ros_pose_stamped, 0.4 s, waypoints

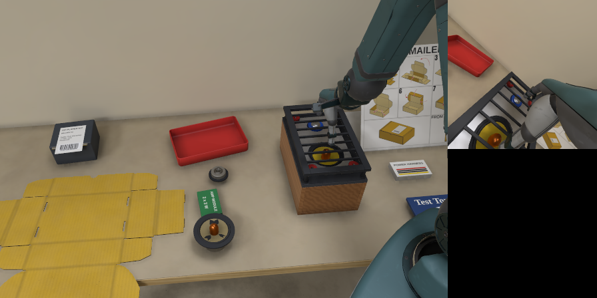R 433 -335 189, 1 0 -100, 72 -70 0, 68, tips 15 -9 124, 16 104 124, 6 44 80. Base. Camera 110 386 839, 49 -53 -69, -75 -66 -3
pose: {position: {x: 0.4333, y: -0.3346, z: 0.1895}, orientation: {x: -0.921, y: -0.389, z: -0.003, w: 0.001}}
gripper: {position: 0.0683}
thumb: {thumb_x: 0.0154, thumb_y: -0.0092, thumb_z: 0.1236}
index: {index_x: 0.0161, index_y: 0.1042, index_z: 0.1243}
middle: {middle_x: 0.0058, middle_y: 0.0440, middle_z: 0.0795}
base: {forward: 0.0000, left: 0.0000, turn_left: 0.000}

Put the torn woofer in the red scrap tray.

pose: {position: {x: 0.4375, y: -0.3279, z: 0.1938}, orientation: {x: -0.920, y: -0.391, z: -0.001, w: 0.002}}
gripper: {position: 0.0517}
thumb: {thumb_x: 0.0151, thumb_y: 0.0047, thumb_z: 0.1249}
index: {index_x: 0.0152, index_y: 0.0951, index_z: 0.1257}
middle: {middle_x: 0.0059, middle_y: 0.0436, middle_z: 0.0741}
